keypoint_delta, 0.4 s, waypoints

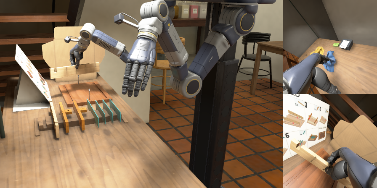R -358 393 1528, -2 100 1, -65 -2 76, 6, tips 16 37 124, 23 58 125, 8 58 125, -10 41 58, -20 38 54. L -24 256 794, -15 99 4, 18 -2 98, 96, tips 15 12 123, 21 -106 124, 4 -106 125, -13 -107 122, -28 -104 102. Base. Camera 1328, 1 34 94, 100 -3 0

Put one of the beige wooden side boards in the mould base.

R483496493499500512495500488t503529486i498485493m498484492r500500499l501500500 L500500500500500500500500500 B500500500
